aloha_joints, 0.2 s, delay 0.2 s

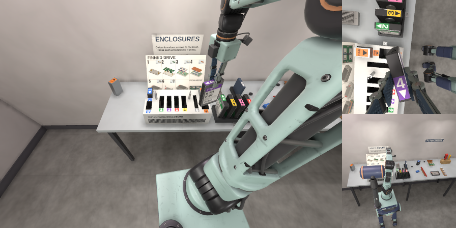R joints 71 8 58 104 -10 71 -112, 417 -140 336, 1 -6 -100, -98 -21 1, 25. Torso joints 361. Base. Head -9 53. Camera -6 123 690, 60 -9 -79, -15 -99 0
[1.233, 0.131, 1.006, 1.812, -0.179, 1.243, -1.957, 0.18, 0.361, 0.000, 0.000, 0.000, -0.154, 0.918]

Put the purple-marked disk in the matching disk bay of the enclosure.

[1.137, 0.216, 1.161, 1.765, -0.264, 1.257, -2.163, 0.00, 0.361, 0.000, 0.000, 0.000, -0.154, 0.918]
